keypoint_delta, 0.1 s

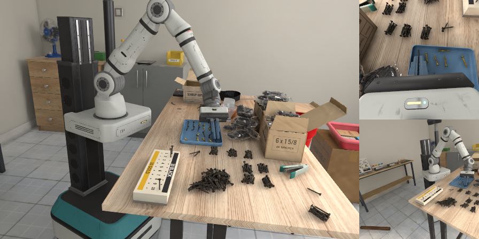R 154 392 938, 7 71 -71, -100 1 -9, 2. Base. Camera 412, 1 33 94, 100 -4 0

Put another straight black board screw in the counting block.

R500484496494505506503505507 B500500500
